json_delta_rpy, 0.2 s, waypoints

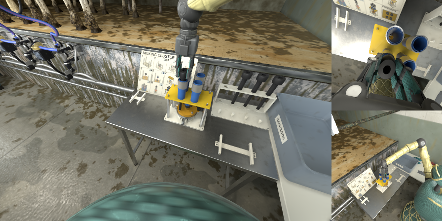R 664 -24 333, 0 -1 -100, -26 -97 1, 33. Camera 131 7 623, 70 7 -71, 10 -100 0

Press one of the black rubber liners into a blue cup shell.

{"arm": {"position": {"x": -0.9, "y": -0.4, "z": -10.2}, "rotation": {"roll": 0.1, "pitch": 0.0, "yaw": 0.0}, "grip": 0.21}}
